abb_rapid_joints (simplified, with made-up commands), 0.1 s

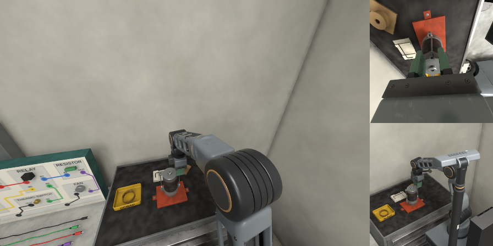R joints -8 10 105 0 65 -82, 464 58 183, -1 0 -100, -100 0 1, 30. Torso joints 575. Base. Camera 28 143 673, 86 -23 -46, -25 -97 0
MoveAbsJ [-8.1,9.9,105.2,0.3,65.3,-82.1], v10, fine, tool0;
g_MoveTo 29.8;
Set_torso [575.2];
Set_base [0.0,0.0,0.0];

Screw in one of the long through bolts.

MoveAbsJ [-8.1,9.9,105.3,0.3,65.1,-81.9], v20, fine, tool0;
g_MoveTo 0.3;
